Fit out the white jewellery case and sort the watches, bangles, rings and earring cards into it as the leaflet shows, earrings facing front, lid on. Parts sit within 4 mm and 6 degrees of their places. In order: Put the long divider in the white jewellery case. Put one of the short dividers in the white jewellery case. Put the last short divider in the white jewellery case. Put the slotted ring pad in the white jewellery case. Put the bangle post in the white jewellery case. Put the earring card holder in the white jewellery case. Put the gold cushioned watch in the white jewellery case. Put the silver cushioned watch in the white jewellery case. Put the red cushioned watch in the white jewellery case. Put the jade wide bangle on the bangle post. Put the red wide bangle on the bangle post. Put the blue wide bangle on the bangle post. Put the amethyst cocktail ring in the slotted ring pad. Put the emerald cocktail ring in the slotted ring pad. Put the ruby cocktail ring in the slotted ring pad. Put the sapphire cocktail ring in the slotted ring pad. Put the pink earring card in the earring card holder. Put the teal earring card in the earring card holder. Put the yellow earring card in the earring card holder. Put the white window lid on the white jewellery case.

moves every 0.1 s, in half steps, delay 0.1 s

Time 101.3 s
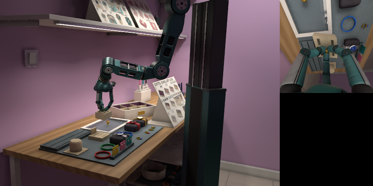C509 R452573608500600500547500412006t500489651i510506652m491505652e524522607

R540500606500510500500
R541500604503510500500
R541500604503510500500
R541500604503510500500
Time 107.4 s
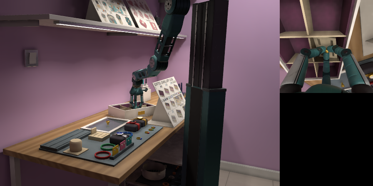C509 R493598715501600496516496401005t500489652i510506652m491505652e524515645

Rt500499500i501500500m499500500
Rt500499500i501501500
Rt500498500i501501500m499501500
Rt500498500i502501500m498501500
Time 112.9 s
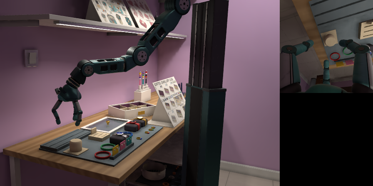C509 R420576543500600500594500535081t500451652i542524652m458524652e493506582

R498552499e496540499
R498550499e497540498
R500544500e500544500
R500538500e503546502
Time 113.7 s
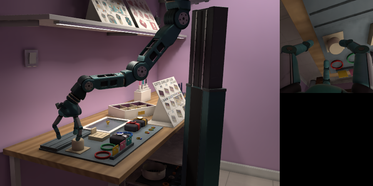C509 R420591543500600500594500535081t500451652i542524652m458524652e493521582

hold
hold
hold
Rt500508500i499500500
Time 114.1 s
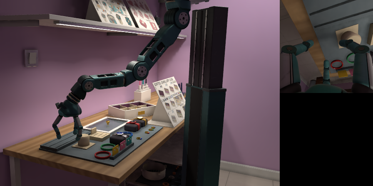C509 R420591543500600500594500535081t500451652i542524652m458524652e493520582

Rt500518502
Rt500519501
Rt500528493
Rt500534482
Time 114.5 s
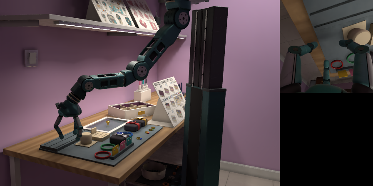C509 R420591543500600500594500535070t500466654i542524652m458524652e493520582

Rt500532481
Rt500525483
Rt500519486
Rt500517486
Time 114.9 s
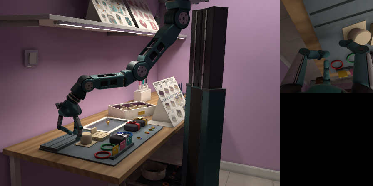C509 R420591543500600500594500535053t500507632i542524652m458524652e493520582

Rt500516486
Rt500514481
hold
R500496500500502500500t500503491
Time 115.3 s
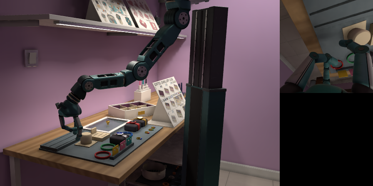C509 R420591543500600500594500535066t500527612i542524652m458524652e493520582

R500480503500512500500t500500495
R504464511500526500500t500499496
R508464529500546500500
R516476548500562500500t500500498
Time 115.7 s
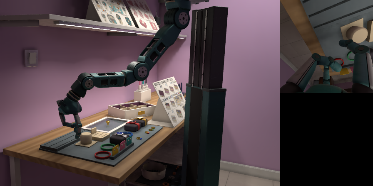C509 R421586545499600500598501522067t500529604i542524652m458524652e495522583

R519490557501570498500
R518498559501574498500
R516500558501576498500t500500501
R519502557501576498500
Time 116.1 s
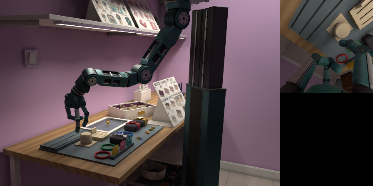C509 R425583557500600499596500471067t500529603i542524652m458524652e499526585

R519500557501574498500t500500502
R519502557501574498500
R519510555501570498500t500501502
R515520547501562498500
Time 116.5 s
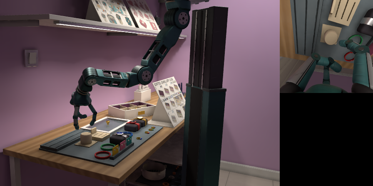C509 R429584569500600499567499426067t500529605i542524652m458524652e498526588

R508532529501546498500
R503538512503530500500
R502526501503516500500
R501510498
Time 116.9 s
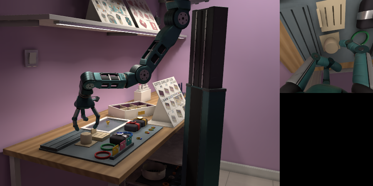C509 R430590574500600500542500409068t500530606i542524652m458524652e496524587

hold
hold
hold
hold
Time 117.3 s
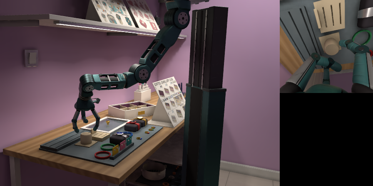C509 R430591574500600500541500409068t500530606i542524652m458524652e496524587

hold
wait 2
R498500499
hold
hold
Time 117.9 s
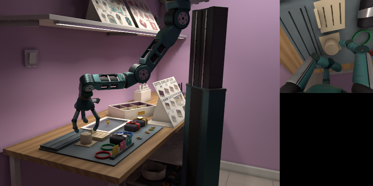C509 R430591574500600500541500409068t500530606i542524652m458524652e496524587

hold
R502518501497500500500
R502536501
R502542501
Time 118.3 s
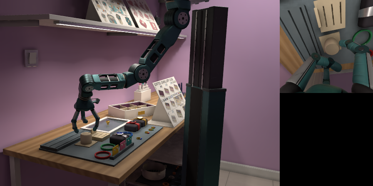C509 R430593574500600499541499409068t500530606i542524652m458524652e495524587

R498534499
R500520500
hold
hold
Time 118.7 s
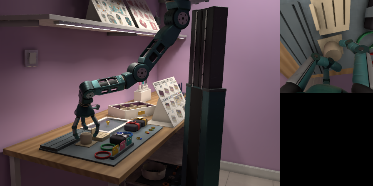C509 R430599574500600499541499409068t500530606i542524652m458524652e494523587

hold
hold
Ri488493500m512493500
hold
